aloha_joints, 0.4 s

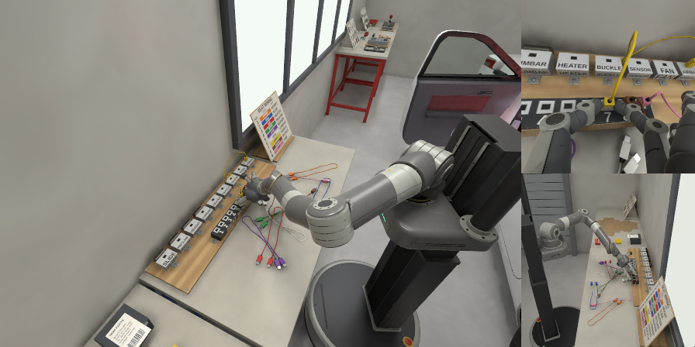R joints -40 89 -62 113 140 41 -4, 657 -230 68, 56 -45 -70, -49 -86 15, 18, tips 0 -22 176, 30 120 160, 0 19 178, -30 120 161. Torso joints 890. Base. Camera 528 639 951, 4 -76 -65, -100 -4 -1
[-0.699, 1.559, -1.075, 1.980, 2.450, 0.712, -0.078, 0.12, 0.000, -0.022, 0.176, 0.030, 0.120, 0.160, 0.000, 0.019, 0.178, -0.030, 0.120, 0.161, 0.890, 0.000, 0.000, 0.000]

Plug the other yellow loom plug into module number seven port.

[-0.751, 1.513, -1.090, 2.065, 2.429, 0.734, -0.092, 0.17, 0.000, -0.025, 0.176, 0.030, 0.125, 0.157, 0.000, 0.023, 0.178, -0.030, 0.125, 0.157, 0.890, 0.000, 0.000, 0.000]
